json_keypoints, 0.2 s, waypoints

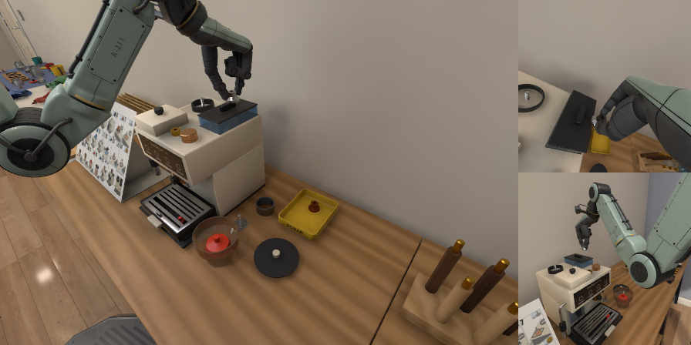R 579 -262 1096, 3 -2 -100, 90 -42 4, 6, tips 20 37 149, 21 72 150, 8 54 76, -14 51 68. Camera 82 -630 1309, 68 42 -60, 49 -87 -6
{"arm": {"points": [575.2, -259.6, 1216.0, 567.0, -256.7, 1095.6, 590.8, -267.9, 1096.6], "thumb": [20.1, 37.5, 148.5], "index": [21.2, 71.8, 150.0], "middle": [8.4, 54.1, 76.2], "ring": [-13.7, 51.4, 67.5]}}

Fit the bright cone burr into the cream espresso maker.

{"arm": {"points": [594.3, -211.6, 1232.3, 589.0, -209.6, 1112.0, 607.9, -216.3, 1112.7], "thumb": [22.1, 49.6, 145.4], "index": [23.2, 60.2, 146.9], "middle": [8.3, 53.2, 76.7], "ring": [-13.6, 50.6, 68.1]}}
